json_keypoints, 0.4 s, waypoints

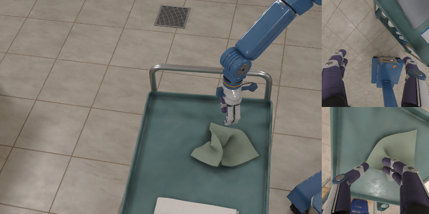R 602 -311 900, 9 -3 -100, 30 95 0, 30, tips 0 -24 145, 12 23 147, -12 23 146. L 658 225 826, 0 0 -100, 0 -100 0, 126, tips 0 75 145, 12 -74 147, -12 -74 147. Camera 1274 558 2261, -29 -57 -77, -85 52 -7
{"right": {"points": [591.7, -307.8, 1019.1, 594.8, -334.9, 899.6, 609.7, -287.3, 899.6], "thumb": [0.0, -23.7, 145.4], "index": [11.5, 23.1, 146.5], "middle": [-11.5, 23.5, 146.4]}, "left": {"points": [658.8, 224.9, 945.9, 658.4, 151.9, 825.8, 658.4, 298.0, 825.9], "thumb": [0.0, 75.2, 145.4], "index": [11.5, -74.1, 146.5], "middle": [-11.5, -74.1, 146.5]}}

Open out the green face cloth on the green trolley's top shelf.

{"right": {"points": [604.4, -281.4, 1035.4, 613.1, -301.9, 916.2, 616.5, -267.2, 915.6], "thumb": [0.0, -17.5, 143.6], "index": [11.5, 17.8, 145.6], "middle": [-11.5, 18.2, 145.4]}, "left": {"points": [658.9, 225.0, 945.7, 658.6, 151.9, 825.8, 658.6, 298.0, 825.7]}}
